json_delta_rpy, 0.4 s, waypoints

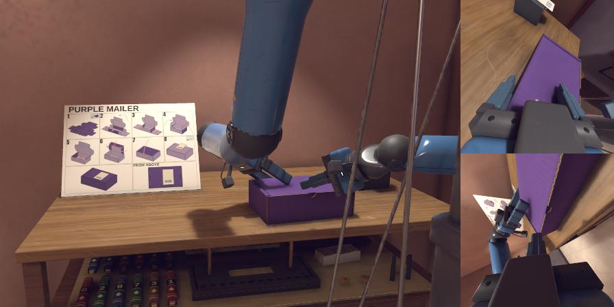R 362 34 113, 74 49 -45, -38 -25 -89, 0. L 523 48 80, -2 -82 -58, -94 -18 29, 87. Base. Camera -471 451 380, 94 -26 -21, -26 -96 0

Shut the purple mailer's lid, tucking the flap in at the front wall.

{"right": {"position": {"x": 0.3, "y": 0.1, "z": -0.3}}, "left": {"position": {"x": -1.9, "y": 2.5, "z": -4.4}, "rotation": {"roll": 0.0, "pitch": -3.3, "yaw": -2.1}}}
